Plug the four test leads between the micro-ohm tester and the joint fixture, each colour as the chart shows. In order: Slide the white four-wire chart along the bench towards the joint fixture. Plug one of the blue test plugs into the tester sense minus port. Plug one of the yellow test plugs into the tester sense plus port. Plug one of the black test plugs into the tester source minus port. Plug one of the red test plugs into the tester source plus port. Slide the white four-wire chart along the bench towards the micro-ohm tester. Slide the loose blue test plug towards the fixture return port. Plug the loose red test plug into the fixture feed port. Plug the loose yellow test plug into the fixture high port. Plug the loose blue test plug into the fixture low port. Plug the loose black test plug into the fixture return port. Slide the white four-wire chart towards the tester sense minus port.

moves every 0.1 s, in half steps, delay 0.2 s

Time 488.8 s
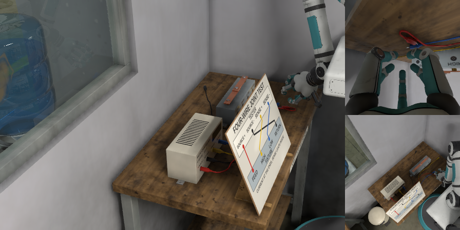C531 R613752699464570562421442520042t500471646i528491646m517523647r483523647l473491646e620614694

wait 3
R499500498
hold
hold
R502498499
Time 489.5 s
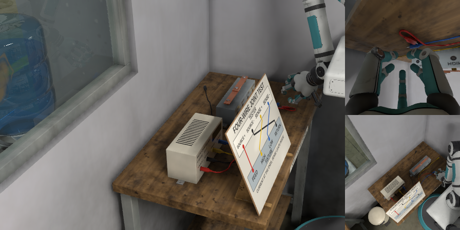C531 R612752699464570562421442519042t500471646i528491646m517523647r483523647l473491646e619614694

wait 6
R499500498498496501500
R497500499495492504500
R496502500493488505500
R496504500493482505500
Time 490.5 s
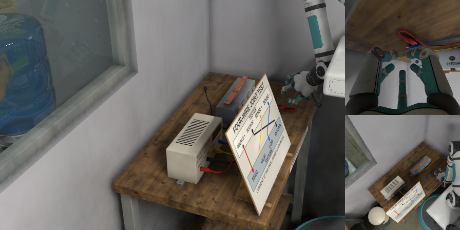C531 R612753698462570560421441518042t500471646i528491646m517523647r483523647l473491646e622614695

R494504500492478507500
R491504499492474507500
R491504499494470507500
R491504499498466505500
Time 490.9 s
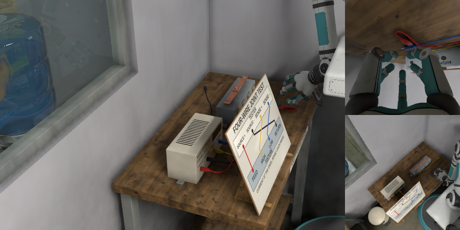C531 R610754698450571549421439509042t500471646i528491646m517523647r483524647l473491646e633613699

R492504501500466504500
R491506499501466502500
R493506498504466500500
R494506500504466500500
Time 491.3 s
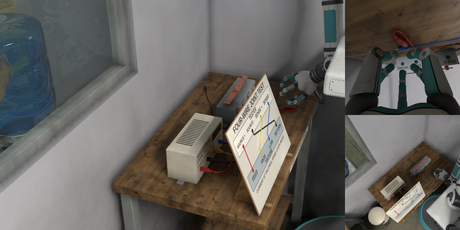C531 R608755698439570536423437493042t500471646i528491646m517523647r483524647l473491646e642612700

R496508500504470500500
R496510500506474498500
R496514500504480499500
R497518499504484499500
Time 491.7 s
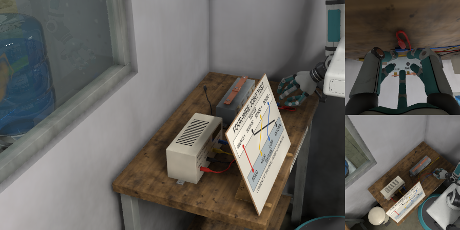C531 R606757698432569524427438472042t500471646i528491646m517523647r483524647l473491646e647613701

R499522498
R499522498
R499514498
R501506497t500501500i499500500m499498500r501499500l501500500
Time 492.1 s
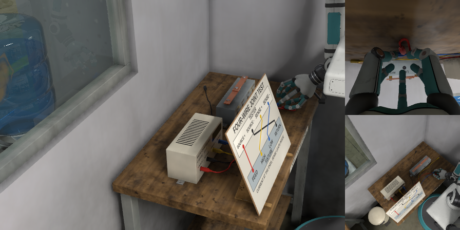C531 R605762698431570519429439464042t500471646i528491646m517523647r483524647l473491646e648618703

R504504499t500505500i495502500m497495500r503496500l504502500
R506504498t500508500i492503500m495493500r505493500l507503500
R506502498t500510500i490503500m494491500r506491500l510503500
R504502499t500511500i489503500m493491500r507490500l511503500
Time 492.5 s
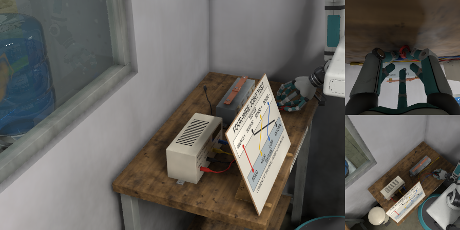C531 R606763698431570519429439464034t500475647i524493647m514520647r485520647l476492646e648620703

R503502497t500511500i488503500r507491500l511503500
R503502497t500506500i500499499m496495499r504495499l505502500
R504502499t500506499i501497498m497496499r503496499l505502499
R504502499t500509495i484502492m493490494r507490494l510504494
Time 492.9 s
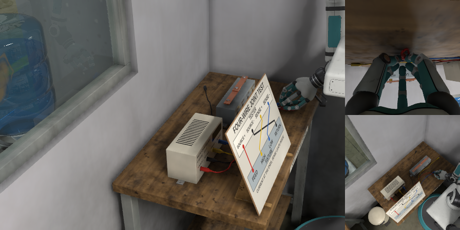C531 R606764697431570519429439464013t500485648i518497649m508512647r492511647l486495647e649620704

R503502497t500515491i472506486m488483487r513483487l520507487
R503502497t500518487i467507480m485480481r515479481l524508482
Rt500516489i470504481m487484485r513482483l521508484
R502500499t500516490i473502483m488486487r512484485l518507486
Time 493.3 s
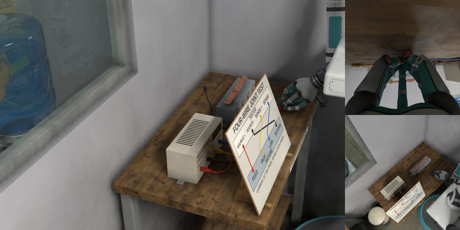C531 R607765697431570519429439464002t500489646i516501647m505505644r495507645l491496645e650621704

Rt500516490m489486488r512485486l517508487
R501500497
hold
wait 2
R508496499498504501500i474502484
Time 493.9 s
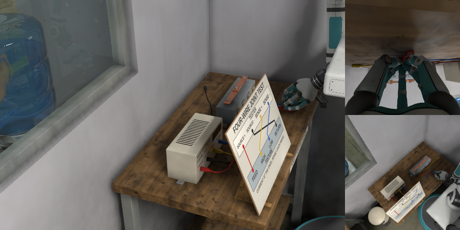C531 R607765697431570519429439464002t500488646i515501647m504505644r494506645l492496644e650621704

R514494499498508501500
R518494502499518503500
R515496505497528503500
R509496505496532501500
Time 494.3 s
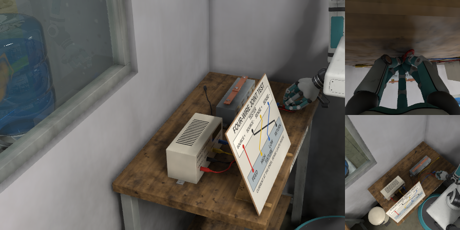C531 R610764698431569523427438470002t500488646i515501647m504505644r494506645l492496644e653621704

R505496507498532501500m489487488r512485487
R505498507498534501500
R506500509499534498500t500515491
R506500509500534496500
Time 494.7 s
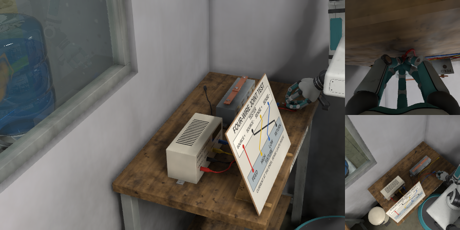C531 R612764700438569537423437490002t500488646i515501647m504505644r494506645l492496644e649623704

R506498509500532496500
R506498510500532496500t500499501i497495500m503505503r500502502l497501502
R508498510500534496500t500502499i492496497m500501501r502499499l501502500
R509498507501534497500t500508495i483499491m495494495r507492493l510504494
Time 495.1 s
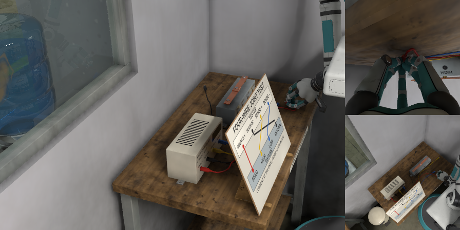C531 R613764702449571549421439507002t500488646i515501647m504505644r494506645l492496645e641623704

R509498507501532497500t500515491i475503485m489487489r513484486l518507487
R509500507501532497500t500514491i477502486m490488490r511485488l516506488
R510500509501534497500i477502486
R512498508502534499500
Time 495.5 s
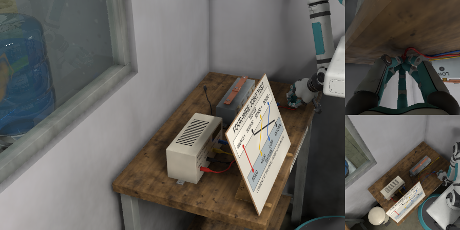C531 R615764705464572560424440526002t500488646i516501647m504504643r494507645l492496645e629624701

R512498508504534499500i476502486m491489491r512486488l516507489
R512500508503534497500t500515491i476502485m491488490r512485487l516507488
R512500508503534497500
R513500510503534497500
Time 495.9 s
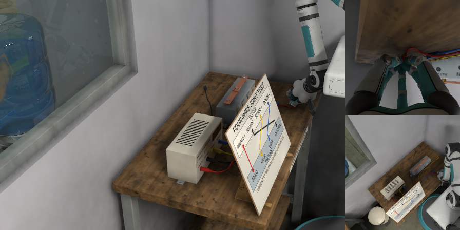C531 R619764707484571568434441546002t500488646i515501647m504504643r494507645l492496644e613624694

R514502509503534497500
R514500509501532497500
R514500508500532500500
R514500508501534502500m491489490
